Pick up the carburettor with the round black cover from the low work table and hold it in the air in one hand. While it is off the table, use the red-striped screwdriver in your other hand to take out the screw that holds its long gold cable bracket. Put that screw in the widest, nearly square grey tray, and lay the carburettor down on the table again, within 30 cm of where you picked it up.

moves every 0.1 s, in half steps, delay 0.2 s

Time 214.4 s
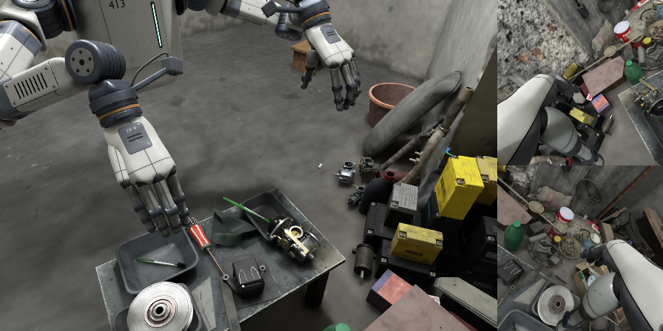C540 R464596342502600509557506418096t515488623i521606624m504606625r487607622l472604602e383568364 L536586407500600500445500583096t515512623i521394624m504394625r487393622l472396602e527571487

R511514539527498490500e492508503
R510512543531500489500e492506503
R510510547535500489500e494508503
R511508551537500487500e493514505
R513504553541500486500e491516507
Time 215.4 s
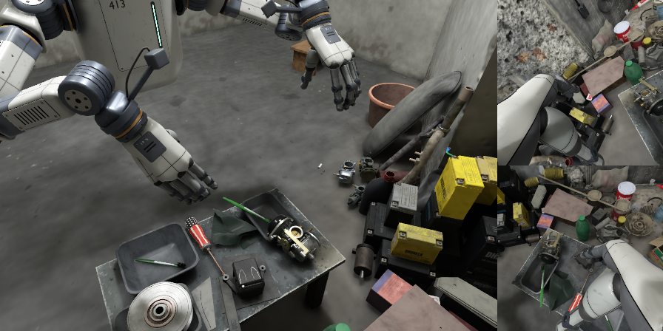C540 R471598370523571567563542434096t515488623i521606624m504606625r487607622l472604602e380575367 L536586407500600500445500583096t515512623i521394624m504394625r487393622l472396602e527571487

R508456549562508483500e487520513
R504448543564508484500e487520513
R501442532568508484500e485520513
R500434520570510484500e485520515
R497426508574512485500e484520517
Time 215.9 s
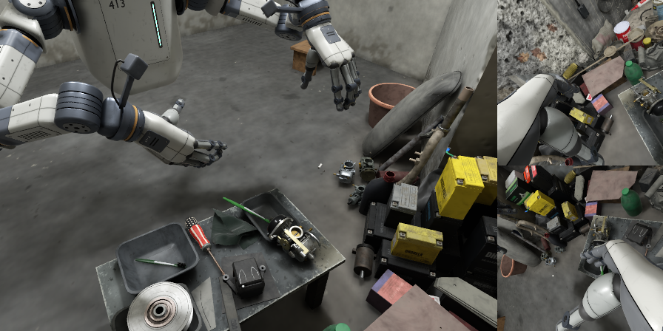C540 R473584384536520591567562460096t515488623i521606624m504606625r487607622l472604602e376580370 L536586407500600500445500583096t515512623i521394624m504394625r487393622l472396602e527571487

R494424495576512485500e482518517
R490424481578512485500e481516514
R485422467581512487500e481514514
R482424454583510489500e481512514
R479430442585508492500e481510514
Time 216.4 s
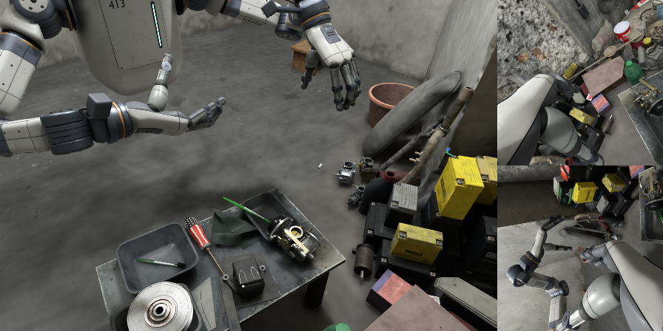C540 R472564383544458580574568495096t515488623i521606624m504606625r487607622l472604602e372584373 L536586407500600500445500583096t515512623i521394624m504394625r487393622l472396602e527571487

R478440432589508494500e479508514
R475452421591506496500e477506514
R472466413591504496500e477506514
R470480409591500494500e479506514
R470496407593498494500e479504514
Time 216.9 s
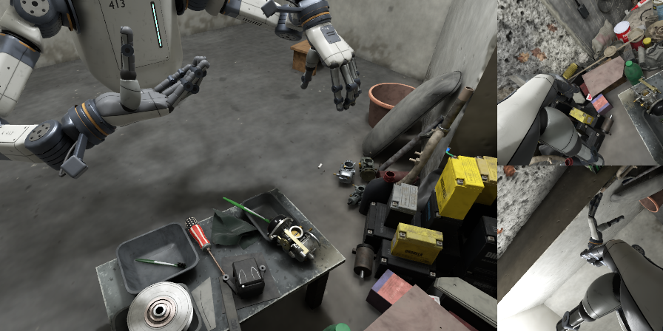C540 R467545364544413520579549538096t515488623i521606624m504606625r487607622l472604602e366586377 L536586407500600500445500583096t515512623i521394624m504394625r487393622l472396602e527571487

R470514409595496496500e476504516
R470528413595494494500e476502516
R471542419593494494500e477502514
R474554427593492494500e479502514
R475562440593490492500e479500514
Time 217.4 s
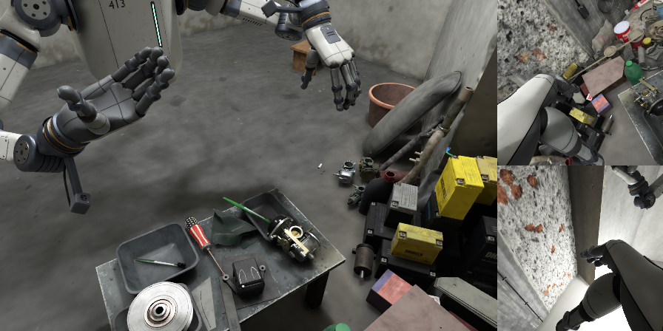C540 R458547334542431441578494562096t515488623i521606624m504606625r487607622l472604602e359587382 L536586407500600500445500583096t515512623i521394624m504394625r487393622l472396602e527571487

R478568452591488490500e479498514
R481576464591486488500e481500514
R484578478589486488500e481498512
R487576491587484488500e481498512
R490572503585484488500e483498513
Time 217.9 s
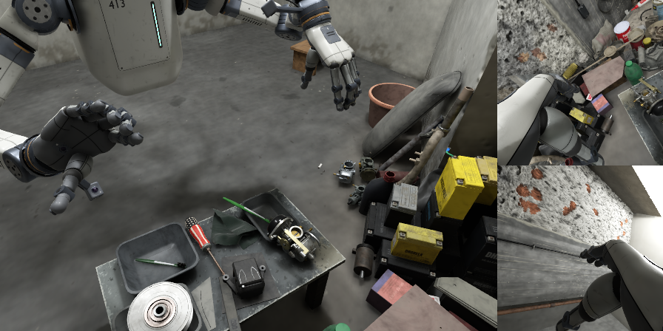C540 R452568319548495412569440541096t515488623i521606624m504606625r487607622l472604602e353586385 L536586407500600500445500583096t515512623i521394624m504394625r487393622l472396602e527571487

R491568513586486486500e483498513
R492560521582486483500
R494554526580486481500
R491546529578488479500
R491538533576488479500
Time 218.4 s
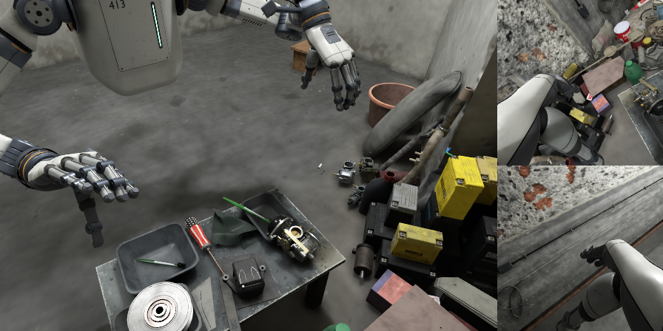C540 R450589323563549440555417490096t515488623i521606624m504606625r487607622l472604602e348585388 L536586407500600500445500583096t515512623i521394624m504394625r487393622l472396602e527571487

R493528535572488478500
R493520535570490478500e487494509
R493512534566490478500e486486505
R493506534562490479500e487490507
R493498532560490479500e489494507
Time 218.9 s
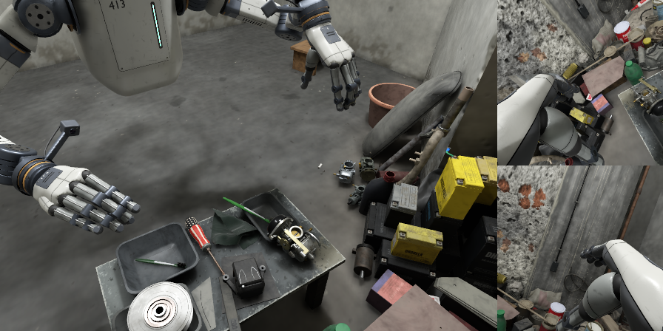C540 R449597334579560488543431441096t515488623i521606624m504606625r487607622l472604602e344584391 L536586407500600500445500583096t515512623i521394624m504394625r487393622l472396602e527571487

R493494530558492479500e490494505
R494490526552492479500e490494505
R494486524548492480500
R492484519544492482500
R492484517540494483500
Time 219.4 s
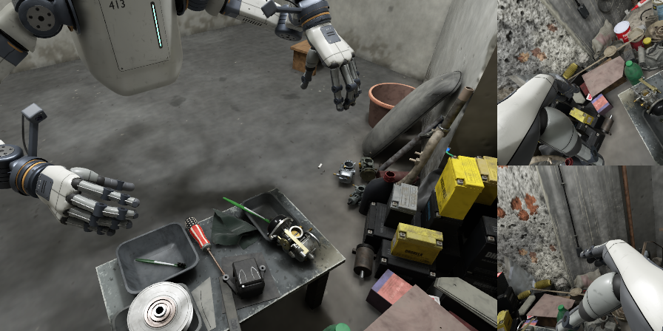C540 R447596343589542520538459417096t515488623i521606624m504606625r487607622l472604602e342582393 L536586407500600500445500583096t515512623i521394624m504394625r487393622l472396602e527571487

R493484515536494483500
R495484512531494485500e494494501
R495486510529496487500
R493486507525496488500
R493486505521496490500
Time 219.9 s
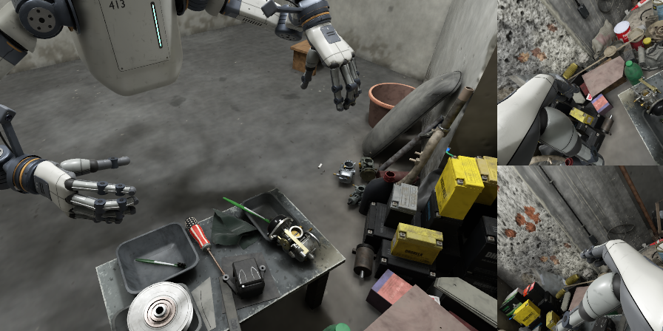C540 R446590348592515537539487409096t515488623i521606624m504606625r487607622l472604602e340581394 L536586407500600500445500583096t515512623i521394624m504394625r487393622l472396602e527571487

R496490504517498493500
R498492504510498495500
R498494502507498495500
hold
R500500500502500500500
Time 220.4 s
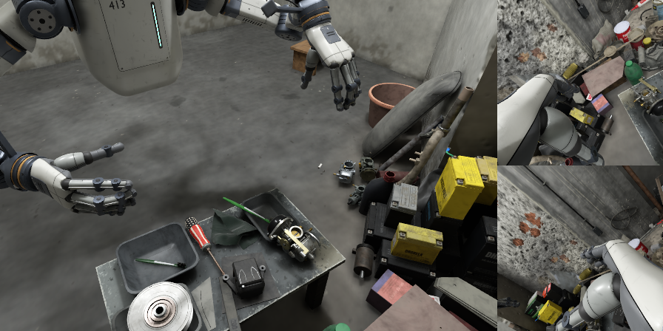C540 R444587350592502540540499408096t515488623i521606624m504606625r487607622l472604602e339581395 L536586407500600500445500583096t515512623i521394624m504394625r487393622l472396602e527571487

R500500500
hold
hold
Rt501500500i500501500
Rt520512503i501507497m500504500r500501500
Rt550542495i502517492m500514497r499509497l499502499
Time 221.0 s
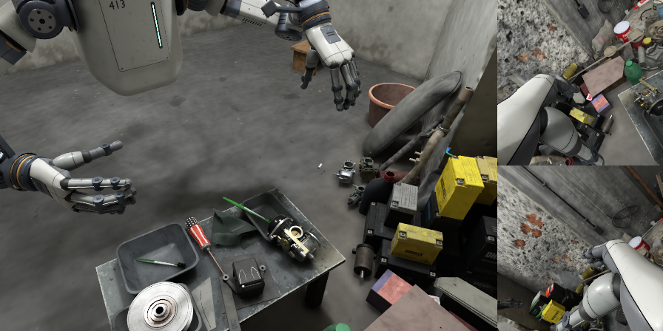C540 R444586350591500541541500409096t515488623i521606624m504606625r487607622l472604602e339581395 L536586407500600500445500583096t515512623i521394624m504394625r487393622l472396602e527571487

Rt559572477i504532479m500534488r498516493l495508495
Rt536589458i505530478m500534485r496530483l491514489
Rt496580455m501529482l490515486
Rt479550470r497520484l493510490
Rt482521489i500503497m500508492l496506493
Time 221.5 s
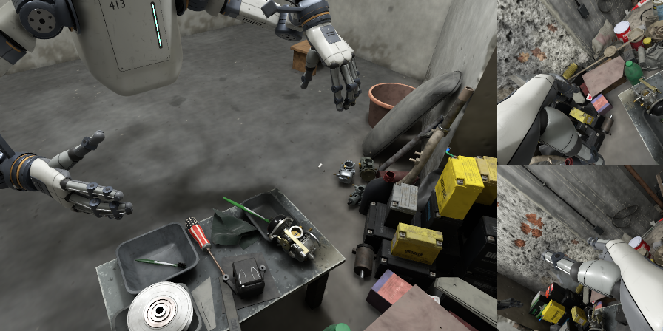C540 R444586350591500541541500409044t578581587i526636605m504644611r484635608l464616593e339581395 L536586407500600500445500583096t515512623i521394624m504394625r487393622l472396602e527571487

Rt492505499i499494503m500499501r499504495l498503497
Rt500499501i498472510m500478513r501490507l500499500
Rt502497503i497452506m500454514r503464515l503480511
Rt503496503i498455498m500442504r503447509l506460510
Rt503497502i499473493m500460496r503449498l506456503
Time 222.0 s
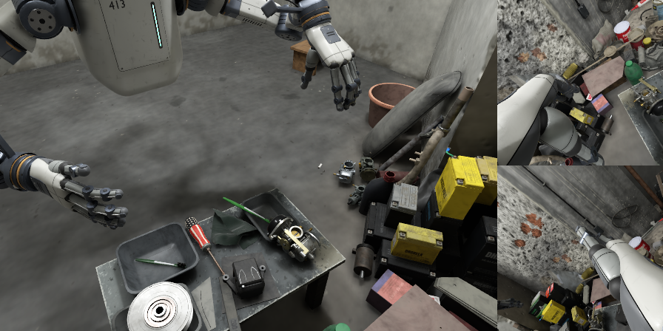C540 R444586350591500541541500409013t560601576i525620612m504638614r483637604l461620589e339581395 L536586407500600500445500583096t515512623i521394624m504394625r487393622l472396602e527571487

Rt503498500m500480495l504469494
Rt503498500i500495496m500492497r501488495l502485493
Rt502498501i500497498m500495497r500496498
L494504497500504500500t500494501i500506501m500507500r500507500l500505503
Rt500499501 L475520488500516500500t500489501i500512501m500512500r500512500l500509505
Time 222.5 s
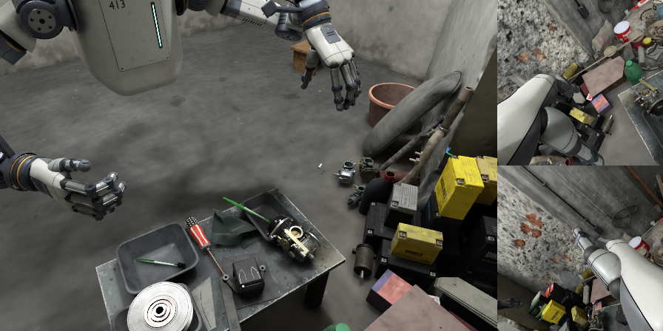C540 R444586350591500541541500409000t564597579i523581605m504585612r487579606l468570592e339581395 L536586407500600500445500583096t515512623i521394624m504394625r487393622l472396602e527571487

L456538480500530500500t500487501i500514501m500512500r500512500
L448544475500536500500t500487500i500512500m500512500r500512500l501510504
L446544475500538500500t500488500i500511500m500512500r500512500l501510503
L446544475500538500500t500488500i500511500m500512500r500512500l501509502
L446546475500538500500t500487500i500511500m500512500r500512500l500514501
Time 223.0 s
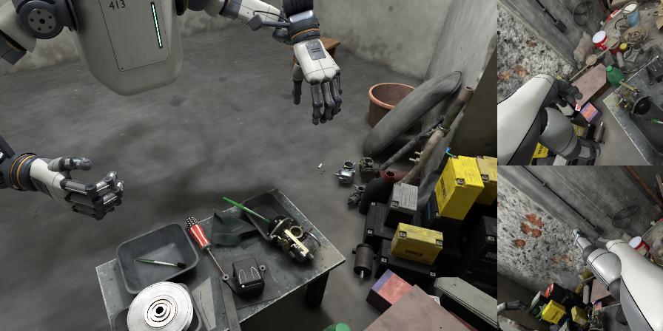C540 R444586350591500541541500409000t564596580i523581605m505584611r487578606l468569591e339581395 L525594403500600500468500595068t515495624i521413626m504411625r488411622l473409608e525575486

L448544475500536500500t500489500i500511500m500512500r500512500l500512500
L448544475500536500500t500490500i500510500m500511500r500511500l500511500
L448544475500536500500t500497500i500506500m500505500r500505500l500504500
L448544475500536500500t500498500i500504500m500504500r500504500l500503500
L446544475500536500500t500501500i500501500m500501500
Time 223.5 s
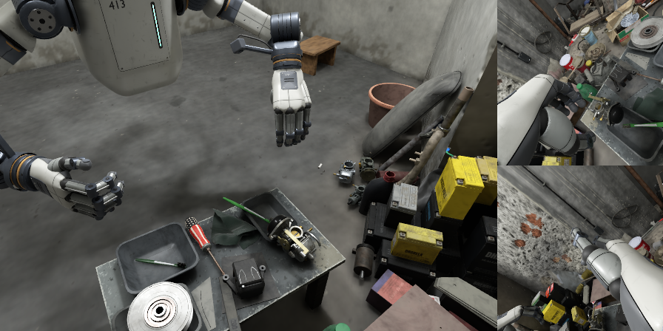C540 R444586350591500541541500409000t564596580i523581605m505584611r487578606l468569591e339581395 L510607396500600501502499600036t515479624i521428626m504428625r488428622l473426609e522582482

L446544475500538500500t500495499i500504499m500502499
L448544475498538502500t500499500i500501500m500501500
L448544475498536502500t500495499i500503499m500502499
L446544475500536500500t500501500i500499500m500499500
L446542475500536500500t500499500i500498500m500499500
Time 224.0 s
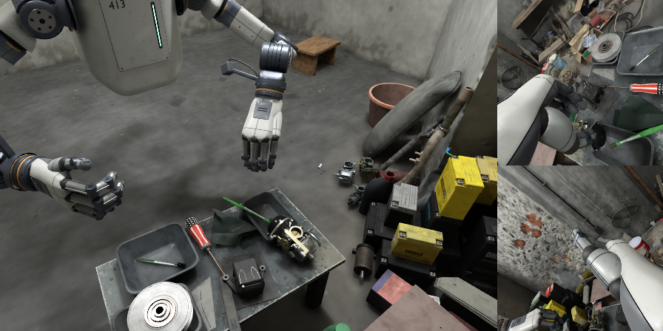C540 R444586350591500541541500409000t564596580i523581605m505584611r487578606l468569591e339581395 L496619389500600500537500593032t515477624i521431625m504430625r488429622l473427609e518588475

L448542475500536500500m500499501
L448544477500536500500
L448544475500536500500
L446544475498536500500
L444550475498536500500
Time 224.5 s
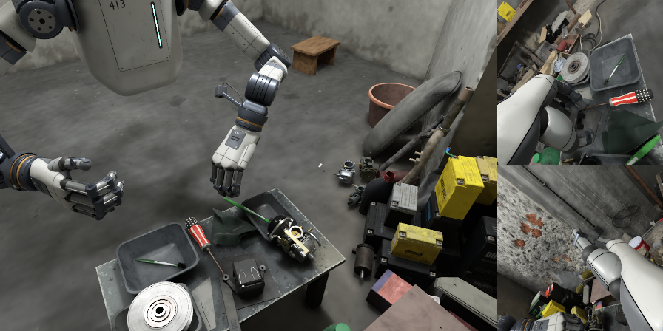C540 R444586350591500541541500409000t564596580i523581605m505584611r487578606l468569591e339581395 L483629384500600501563499577032t515476624i521430625m504429626r488430622l473427609e513591466

L446562477500534500500
L451576482500526500500
L459588488500516500500
L466596493500508500500
L476590496
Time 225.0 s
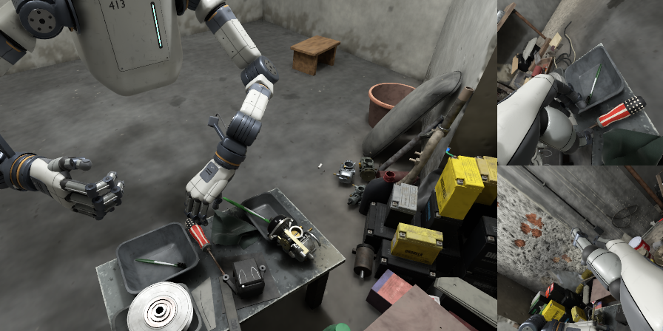C540 R444586350591500541541500409000t564596580i523581605m505584611r487578606l468569591e339581395 L467649377500600501584499555032t515476624i521429625m504429626r488430622l473427609e502596453

L486554501
L496518502
hold
hold
hold
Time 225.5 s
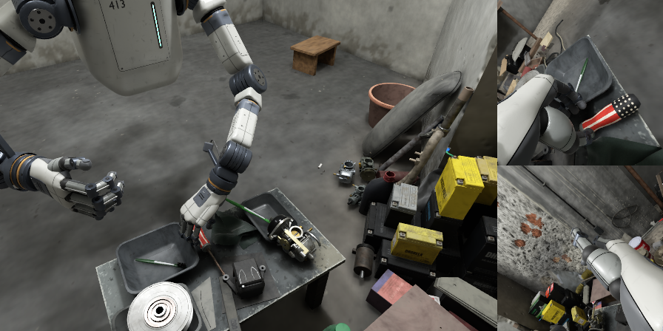C540 R444586350591500541541500409000t564596580i523581605m505584611r487578606l468569591e339581395 L464661377500600500584500554032t515476624i521429625m504429626r488430622l473427609e496599451

L500500498
L500512498
L500524498
L500528500
L502526502500502500500
L502526502m500499500
L500524500
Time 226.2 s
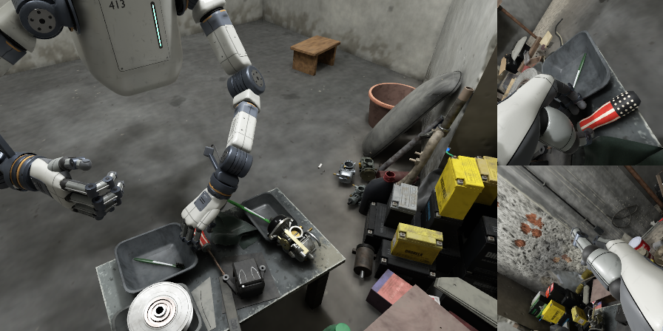C540 R444586350591500541541500409000t564596580i523581605m505584611r487578606l468569591e339581395 L464666377500600500584500554031t515476624i521429625m504431625r488430622l473427609e494600450

L500524500
L500522500m500499500
L500514500
Lm500499500
hold
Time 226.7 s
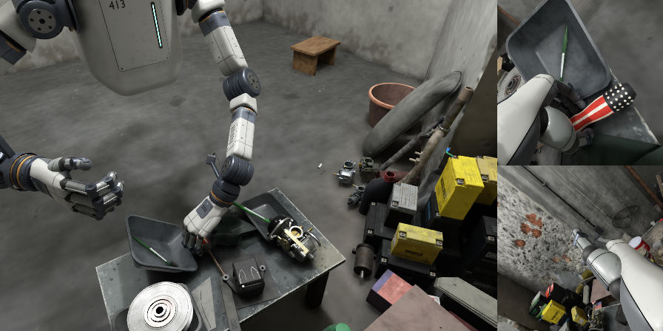C540 R444586350591500541541500409000t564596580i523581605m505584611r487578606l468569591e339581395 L464672377500600500585500553032t515476624i521429625m504430625r488430622l473427609e491601449

hold
hold
hold
Lt500489500i500511500m500511500r500512500l500512500
hold
Lt500492500i500508500m500508500r500505500l500508500
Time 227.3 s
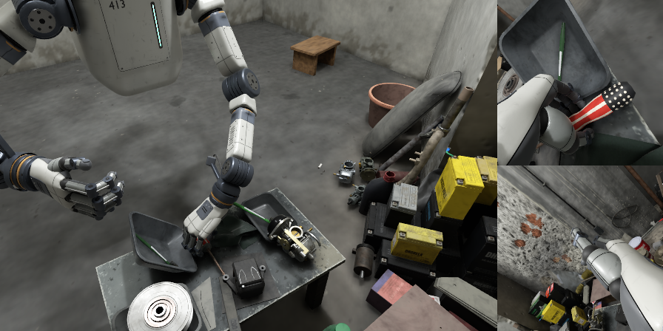C540 R444586350591500541541500409000t564596580i523581605m505584611r487578606l468569591e339581395 L464672377500600500585500553032t515476624i521430625m504430625r488430622l473427609e491601449

Lt500492498i500501499m500498499r500502499l500501500
L500500500t501480493i500506497m500500498r500500499
Lt502470488i499512495m500504497r501504499l500499500
Lt502473488i499515494m500507497r501505498
Lt501474489i499519494m500510497l500502500
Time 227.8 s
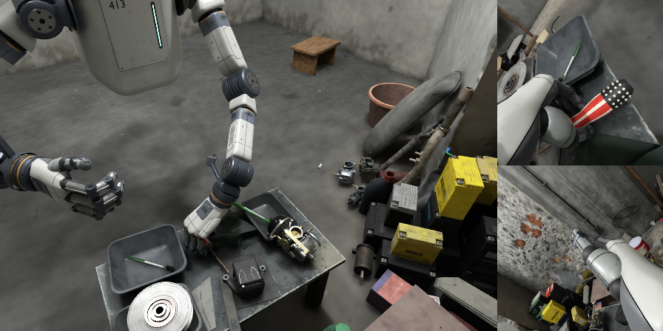C540 R444586350591500541541500409000t564596580i523581605m505584611r487578606l468569591e339581395 L464672377500600500585500553019t516468624i521435625m504435625r487436622l472437610e491601449

Lr500506498
Lm501509497r500505499
Li500518494r500504499
hold
L500496500
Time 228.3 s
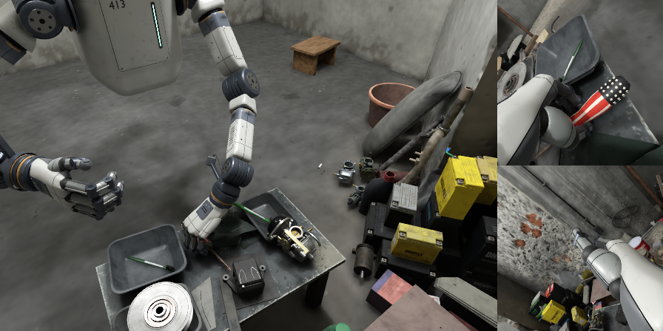C540 R444586350591500541541500409000t564596580i523581605m505584611r487578606l468569591e339581395 L464672377500600500585500553016t517467623i520436625m504437625r487438622l472439609e491601449

L500488500
L500482498
L500480498
L500480498t499474489r501505498
L500482500
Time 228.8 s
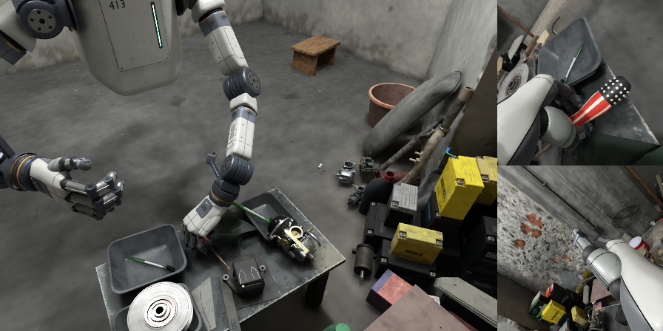C540 R444586350591500541541500409000t564596580i523581605m505584611r487578606l468569591e339581395 L464670377500600500585500553016t517467623i521436625m504436625r487437622l472439609e492600449

L502482500
L502482500
L500480498
L500480498
L500476498
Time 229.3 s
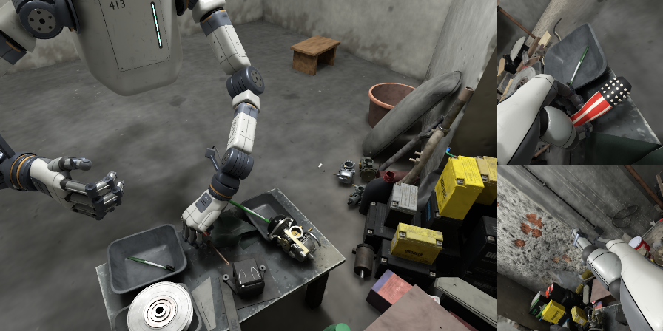C540 R444586350591500541541500409000t564596580i523581605m505584611r487578606l468569591e339581395 L465665377500600500585500553016t516467623i521436625m504437625r488437621l472439609e494600450

L500468498
L502454498
L502438498
L504430498501496508500
L510426501500488518500
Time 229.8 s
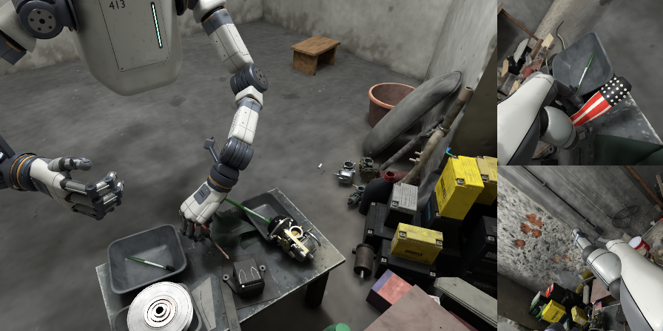C540 R444586350591500541541500409000t564596580i523581605m505584611r487578606l468569591e339581395 L465655376500600500585500553016t516467623i521436625m504437625r488437621l472439609e499598451

L514434505502482524500
L513450507503480528500t498474489r501504499
L513462507503478530500
L513470507503478530500
L513474507501478528500
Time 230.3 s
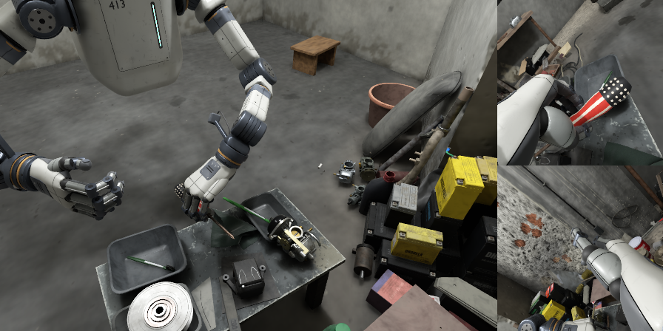C540 R444586350591500541541500409000t564596580i523581605m505584611r487578606l468569591e339581395 L467639377484599500577512563017t516467623i521436625m504437625r488437621l472439609e503597455

L513478507501478528500
L513478509503478528500e505504533
L515480509503478528500e505504533
L513480509501478528500
L513480509501478530500
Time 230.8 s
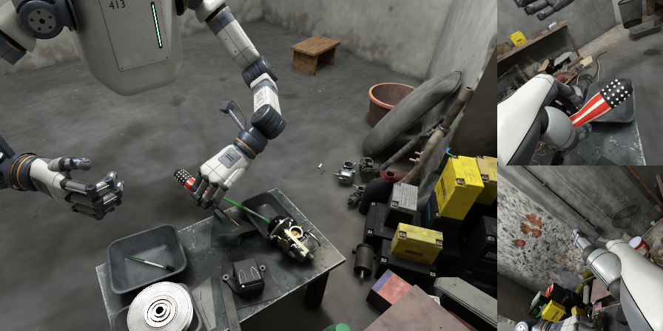C540 R444586350591500541541500409000t564596580i523581605m505584611r487578606l468569591e339581395 L469632379458591497556529578017t515468623i521437625m504436625r488436622l472439609e504599464

L513480509503478530500
L513480509503480528500
L511480509501480528500
L511482509501478528500
L511482511503478528500
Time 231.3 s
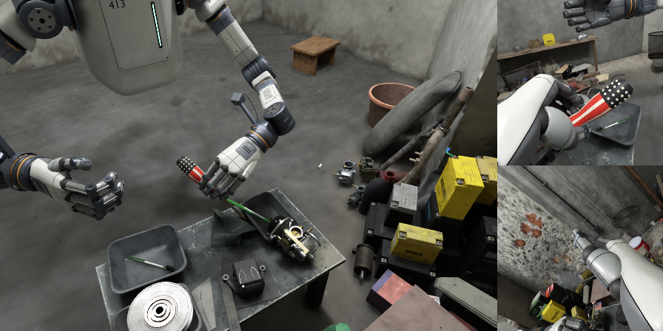C540 R444586350591500541541500409000t564596580i523581605m505584611r487578606l468569591e339581395 L472625381435575487527539588017t515468623i521437625m504436625r488436622l472439609e503602474

L511480511503478528500
L511482509501478528500
L511482509501478530500
L509480511501478530500
L509480511503480528500t501474489i499516494m500508497r500506498
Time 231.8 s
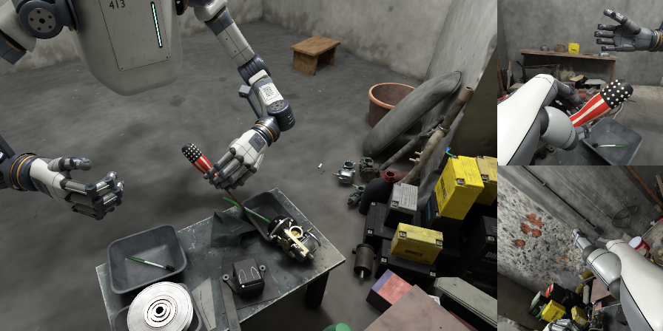C540 R444586350591500541541500409000t564596580i523581605m505584611r487578606l468569591e339581395 L475620383422558475500541591017t515468623i521437625m504436625r488436622l472439609e500604482

L509480511503480528500
L509482511501478528500
L507482509501478530500
L507482509501478530500
L507480511501478528500
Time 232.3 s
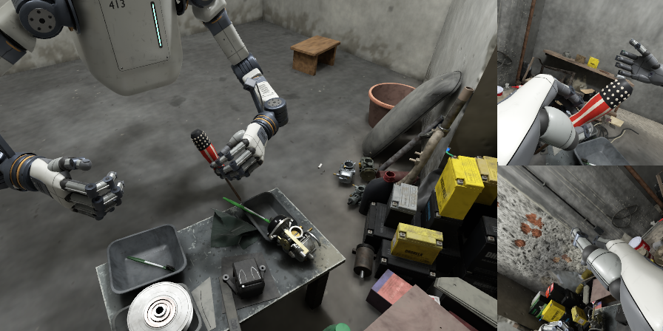C540 R444586350591500541541500409000t564596580i523581605m505584611r487578606l468569591e339581395 L477614386416536459471534589017t515468623i521437625m504437625r487436622l472439609e494606491

L509480511503478528500
L507480511503480528500
L507480511501480528500
L507482511501478528500
L507482509501478530500
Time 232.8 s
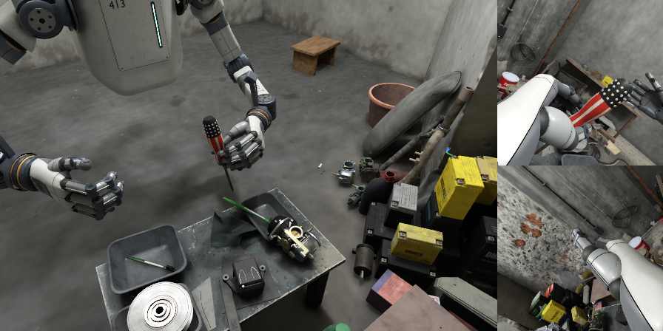C540 R444586350591500541541500409000t564596580i523581605m505584611r487578606l468569591e339581395 L480607388420512441444519580016t515468623i521437625m504437625r487436622l472439609e486607500

L505484507502484522500
L502492504501492510500
hold
hold
hold
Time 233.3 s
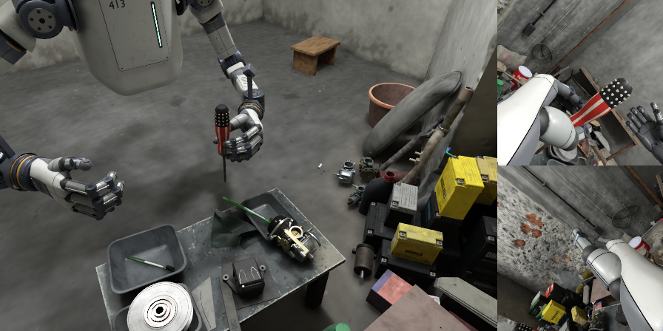C540 R444586350591500541541500409000t564596580i523581605m505584611r487578606l468569591e339581395 L482603389428499430430506572016t515468623i521437625m504437625r487436622l472439609e482607505

R536502523
R572504545e531532491
R586504554e541538488
R588504554e544526478
R588504554 Le504496500
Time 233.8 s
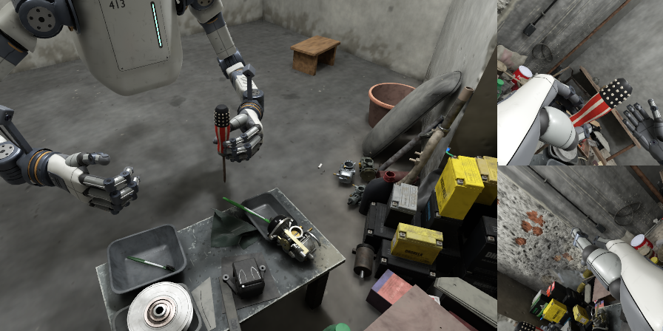C540 R454587356591500541541500409000t564596580i523581605m505584611r487578606l468569591e345586393 L482603389428499430430506572016t515468623i521437625m504437625r487436622l472439609e482607505

R586504552 L500500500
R582504553
R575504555
R559504556
R543502554
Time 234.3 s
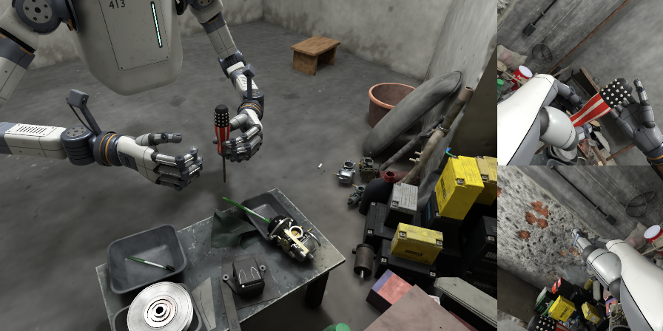C540 R477587371591500541541500409000t564596580i523581605m505584611r487578606l468569591e359587382 L482603389428499430431506572016t515468623i521437625m504437625r487436622l472439609e483606505

R533502555
R527502553
R523500552
R521500554 Lt502474490
R519500556
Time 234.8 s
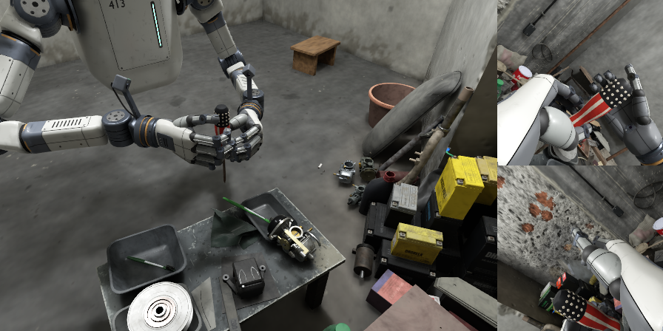C540 R488588385591500541541500409000t564596580i523581605m505584611r487578606l468569591e369590380 L482603389428499430431506572016t515468623i521437625m504437625r487436622l472439609e483606505

R515500554
R509500535
Rl499499500
Rl499498500
hold
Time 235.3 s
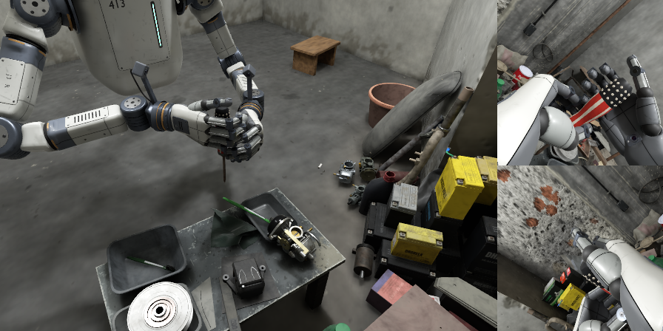C540 R492587397591501540540499409000t564596580i523581605m505584611r487578606l469570591e374594381 L482603389428499430430506572016t515468623i521437625m504437625r487437622l472439609e483606505

Ri500487493m500485492r501487492
hold
Ri499488492m500486492r501487492l499499500
Ri499490491m500489490r500489490
Ri500491491m500490490r500490490
Ri500492490m501491489r500501501
